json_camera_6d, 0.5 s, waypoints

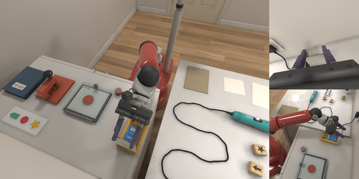R -35 163 461, -36 93 -11, -91 -32 25, 50. Camera 1398, -2 -58 -81
{"arm": {"position": [-0.035, 0.163, 0.461], "rotation": [-0.197, -0.193, -0.961, -0.912, -0.324, 0.252], "gripper": 0.050}}

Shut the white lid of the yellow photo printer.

{"arm": {"position": [-0.012, 0.131, 0.505], "rotation": [-0.250, -0.054, -0.967, -0.911, -0.324, 0.253], "gripper": 0.050}}
